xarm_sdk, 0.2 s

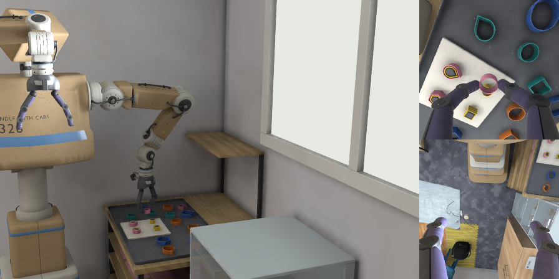R 284 25 513, 0 0 -100, 0 100 0, 126, tips 0 -74 146, 0 74 147. L -48 446 65, 0 0 -100, -50 87 0, 25, tips 0 21 145, 0 -21 146. Base. Camera 1780 -155 781, -88 43 -21, 43 90 1
right.set_servo_cartesian([283.8, 24.9, 513.0, -179.9, -0.1, -180.0])
right.set_gripper_position(850)
right.move_thumb(0.0, -74.4, 146.1)
right.move_index(0.0, 73.6, 146.7)
left.set_servo_cartesian([-48.0, 445.9, 65.2, 179.9, 0.0, -150.3])
left.set_gripper_position(171)
left.move_thumb(0.0, 20.7, 145.3)
left.move_index(0.0, -21.2, 146.1)
base.move(0.0, 0.0, 0.0)

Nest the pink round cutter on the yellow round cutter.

right.set_servo_cartesian([283.6, 24.9, 513.0, -179.9, -0.1, -180.0])
left.set_servo_cartesian([-21.8, 457.1, 56.8, 180.0, -0.2, -150.3])
left.set_gripper_position(73)
left.move_thumb(0.0, 12.8, 142.8)
left.move_index(0.0, -10.7, 142.6)
base.move(0.0, 0.2, 0.0)
